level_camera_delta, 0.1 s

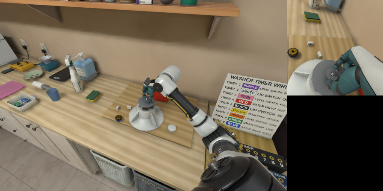R 17 477 535, -17 98 -9, -51 0 86, 14, tips 15 25 124, 16 65 126, 6 43 71, -10 40 63, -21 39 57. Base. Head -35 40. Camera 1537, 0 65 76, 100 0 0

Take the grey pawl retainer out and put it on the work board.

R501470500500500500486t502516496i503481494m500500498r500500498l501500497 B500500500
